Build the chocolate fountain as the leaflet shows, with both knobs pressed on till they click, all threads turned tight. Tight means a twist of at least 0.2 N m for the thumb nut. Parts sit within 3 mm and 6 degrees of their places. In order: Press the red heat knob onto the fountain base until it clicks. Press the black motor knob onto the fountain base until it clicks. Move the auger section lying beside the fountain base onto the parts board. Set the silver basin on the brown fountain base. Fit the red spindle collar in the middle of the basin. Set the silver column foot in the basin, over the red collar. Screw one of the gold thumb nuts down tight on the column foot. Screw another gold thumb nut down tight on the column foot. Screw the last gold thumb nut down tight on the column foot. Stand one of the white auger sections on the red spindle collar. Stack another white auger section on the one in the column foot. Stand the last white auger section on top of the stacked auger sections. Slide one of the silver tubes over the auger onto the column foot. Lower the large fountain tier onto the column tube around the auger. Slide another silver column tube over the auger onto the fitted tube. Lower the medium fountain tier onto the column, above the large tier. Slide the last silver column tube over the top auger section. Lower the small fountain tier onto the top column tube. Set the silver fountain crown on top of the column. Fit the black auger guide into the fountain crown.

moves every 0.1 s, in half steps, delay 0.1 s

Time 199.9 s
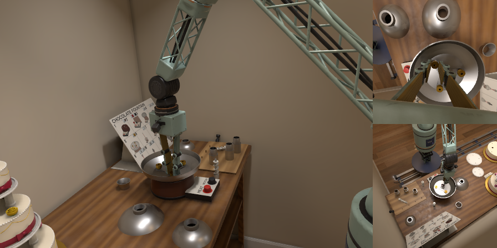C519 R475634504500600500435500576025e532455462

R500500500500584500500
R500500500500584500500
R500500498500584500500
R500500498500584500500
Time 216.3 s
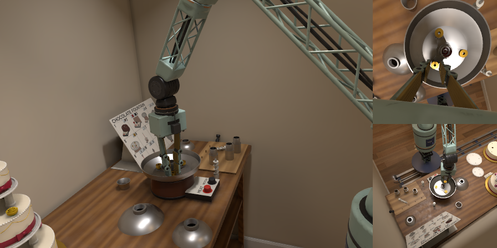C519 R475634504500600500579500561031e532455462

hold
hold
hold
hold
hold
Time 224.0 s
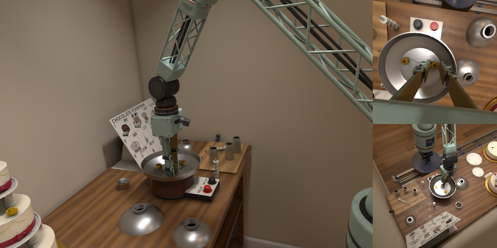C519 R475634504500600500470500405032e531455462

R500500500500418500500
R500500500500418500500
R500500500500418500500
R500500500500418500500
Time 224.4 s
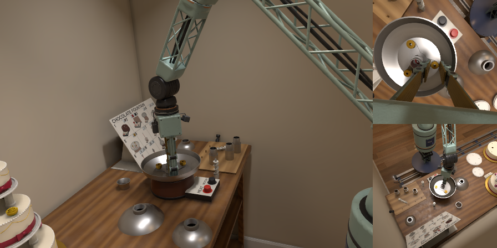C519 R475634504500600500530500404032e531455462

R500500500500418500500
R500500500500418500500
R500500500500418500500
R500500500500418500500
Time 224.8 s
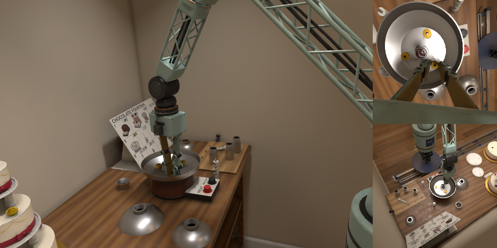C519 R475634504500600500579500438032e531455462

R500500500500418500500
R500500500500418500500
R500500500500418500500
R500500500500418500500
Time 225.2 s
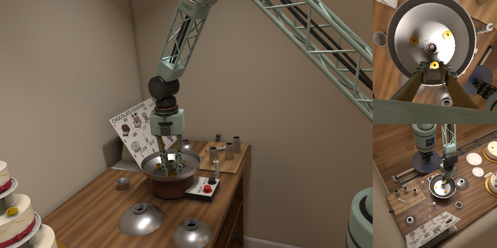C519 R475634504500600500600500502032e531455462

R500500500500418500500
R500500500500418500500
R500500500500428500500
R500500500500458500500
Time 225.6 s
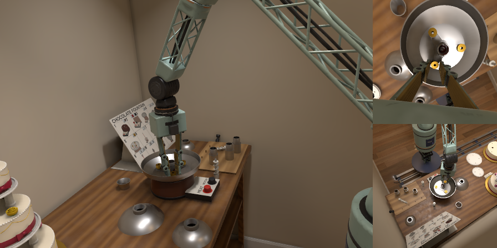C519 R475634504500600500586500551032e531455462

hold
hold
R500500500500502500482
hold
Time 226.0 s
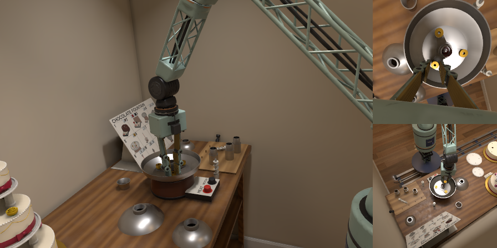C519 R475634504500600500579500561032e531455462

hold
hold
hold
hold
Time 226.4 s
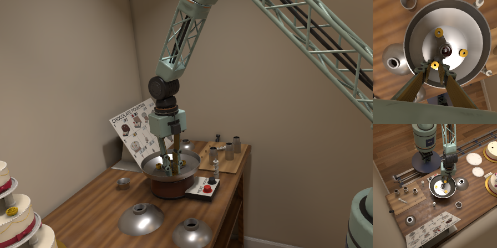C519 R475634504500600500579500561026e531455462

R500500502500510500500
R500500502500540500500
R500500500500568500500
R500500500500580500500
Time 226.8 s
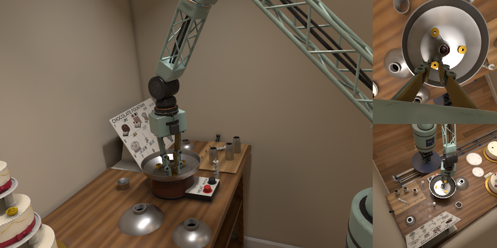C519 R475634504500600500592500538026e531455462

R500500500500584500500
R500500502500582500500
R500500502500582500500
R500500502500582500500
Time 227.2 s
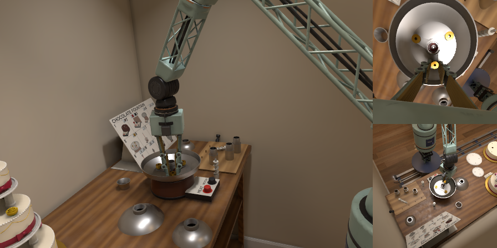C519 R475634504500600500598500479026e531455462

R500500500500584500500
R500500500500582500500
R500500502500582500500
R502500502500582500500
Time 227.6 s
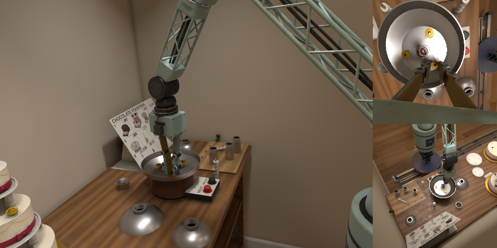C519 R474634504500600500573500432026e531455462

R502500502500582500500
R502500500500582500500
R502500500502582500500
R502500500500582500500
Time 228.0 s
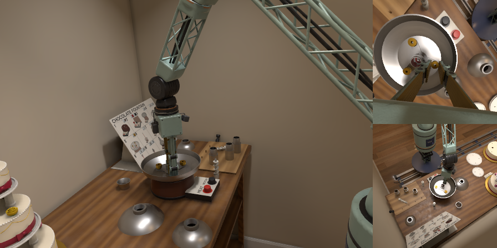C519 R474634504500600500522500402026e531455462

R502500500500582500500
R502500500500582500500
R502500500500582500500
R502500500500582500500
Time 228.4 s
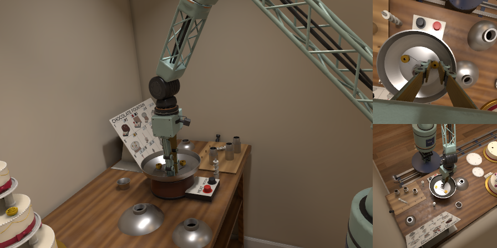C519 R474634504499600500462500407026e532455462

R502500500500582498500
R502500500500584498500
R502500500500582500500
R502500500500582500500
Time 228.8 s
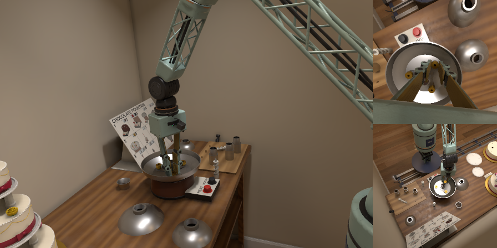C519 R475634504500600500416500446026e531455462

R502500500500582500500
R500500500498582500500
R500500500500582500500
R500500500500582500500
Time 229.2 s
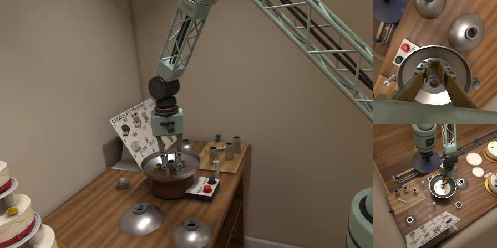C519 R475634504500600500401500510026e531455462

R500500500500582500500
R500500500498582500500
R500500500500582500500
R500500500500582500500
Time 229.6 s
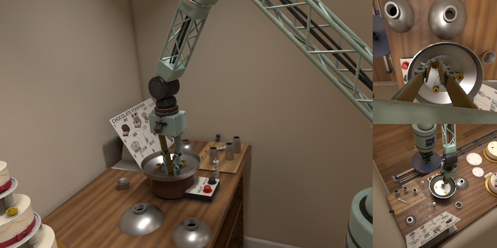C519 R475634504500600500419500559026e531455462

R500500500500582500500
R500500500500582502500
R500500500500582500500
R500500500500582500500
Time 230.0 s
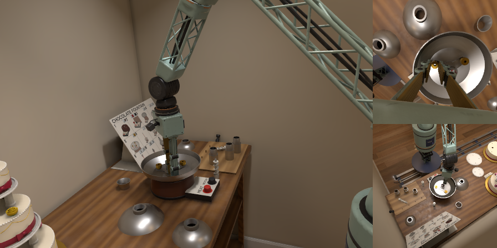C519 R475634504500600500467500594026e531455462

R500500500500582500500
R500500500500582502500
R500500500500568502500
R500500500500536500500
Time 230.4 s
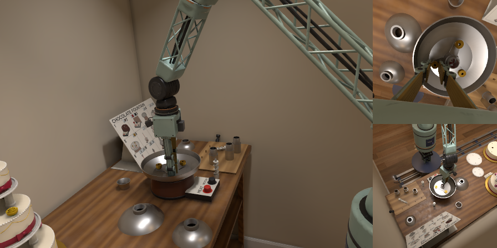C519 R475635504499600500530500595026e532455462

hold
hold
R500500500500500502510
R500500500500500500506
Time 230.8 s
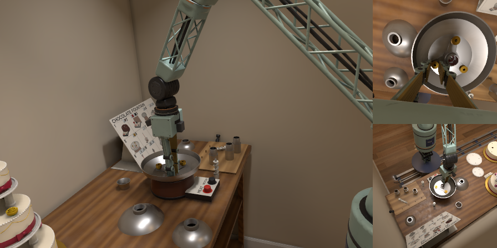C519 R475635504500600500534500594025e531456462

R500500500500500500500
hold
R500500500500496500500
R500500500500470500500
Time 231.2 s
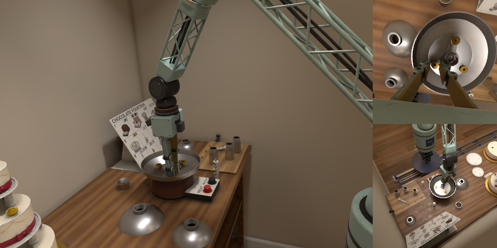C519 R475634504500600500534500594032e531455462

R500500500500438500500
R500500500500420500500
R500500500500418500500
R500500500500418500500
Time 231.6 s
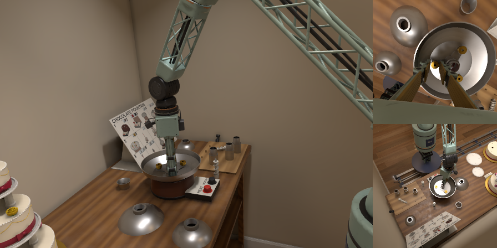C519 R475635504500600500490500600032e531455462

R498500500500418500500
R492500500500416500500
R494500499502416498500
R500498500502416500500
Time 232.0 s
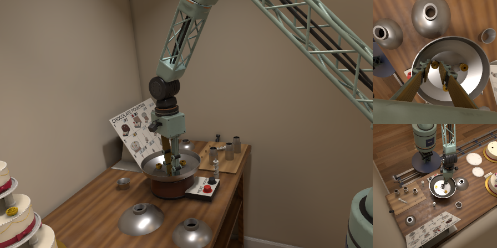C519 R474635504500600500430500571032e531455462

R500500500500416500500
R502500500500418500500
R500500500500418500500
R500500500500418500500
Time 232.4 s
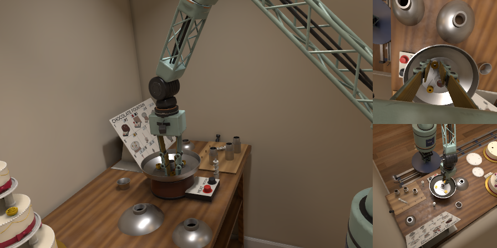C519 R475635504500600500403500526032e531455462

R500500500500418500500
R500500500500418498500
R500498500500418500500
R500500500500418500500
